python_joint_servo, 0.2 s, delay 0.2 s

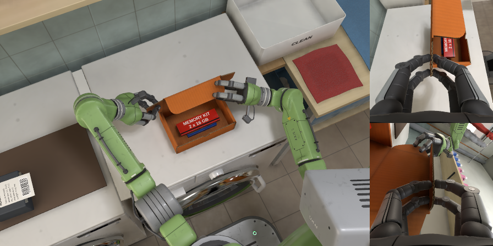R joints 11 -17 44 67 126 -86 -86, 560 -54 192, 47 86 21, -42 1 91, 1, tips 18 -6 129, 18 11 132, -18 6 130, -18 -10 132. L joints 12 12 60 40 99 -140 54, 595 136 156, 8 -67 -74, -99 1 -12, 0, tips 18 7 146, 18 -7 146, -18 -7 146, -18 6 146. Torso joints 713. Base. Camera 103 255 1274, 33 -16 -93, -42 -91 0
right.servo_j([0.199, -0.289, 0.764, 1.168, 2.206, -1.502, -1.505])
right.gripper.move(0.001)
right.move_thumb(0.018, -0.006, 0.129)
right.move_index(0.018, 0.011, 0.132)
right.move_middle(-0.018, 0.006, 0.130)
right.move_ring(-0.018, -0.010, 0.132)
left.servo_j([0.214, 0.203, 1.042, 0.697, 1.729, -2.436, 0.947])
left.gripper.move(0.000)
left.move_thumb(0.018, 0.007, 0.146)
left.move_index(0.018, -0.007, 0.146)
left.move_middle(-0.018, -0.007, 0.146)
left.move_ring(-0.018, 0.006, 0.146)
torso.move(0.713)
base.move(0.000, 0.000, 0.000)

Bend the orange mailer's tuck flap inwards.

right.servo_j([0.201, -0.391, 0.945, 1.230, 1.934, -1.474, -0.949])
right.gripper.move(0.014)
right.move_thumb(0.018, -0.016, 0.130)
right.move_index(0.018, 0.019, 0.131)
right.move_middle(-0.018, 0.019, 0.130)
right.move_ring(-0.018, -0.019, 0.132)
left.servo_j([0.208, 0.254, 1.027, 0.640, 1.738, -2.454, 0.973])
left.move_thumb(0.018, -0.007, 0.138)
left.move_index(0.018, 0.011, 0.136)
left.move_middle(-0.018, 0.012, 0.136)
left.move_ring(-0.018, -0.011, 0.137)
